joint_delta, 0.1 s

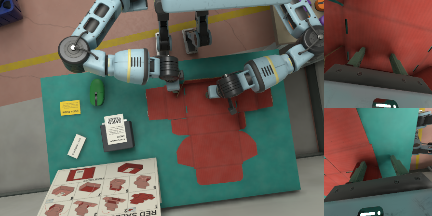R joints 142 41 -104 125 -84 71 -6, 434 -119 827, 8 16 -98, -100 3 -7, 70. L joints 135 21 -100 98 -82 82 -106, 509 55 815, 1 0 -100, -3 -100 0, 71. Torso joints 271. Base. Camera 603 -208 1869, -6 2 -100, 13 99 1

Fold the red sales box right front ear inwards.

R485474521443554473458497 L483503489501488485497499 T503 B500500500
